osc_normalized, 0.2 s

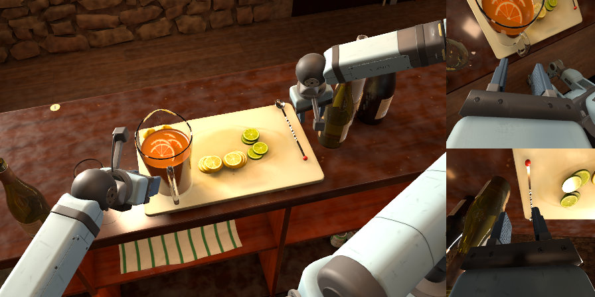R 596 -28 1179, 15 -15 -98, -2 99 -16, 40. L 422 419 1253, 52 -42 -74, -56 -82 7, 44. Camera -114 349 1984, 62 -12 -77, -22 -97 -3

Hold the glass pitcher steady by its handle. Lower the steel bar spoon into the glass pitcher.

[0.001, 0.011, -0.277, -0.034, -0.014, -0.007, 0.15, 0.005, -0.099, -0.234, -0.054, -0.153, -0.124, 0.06]
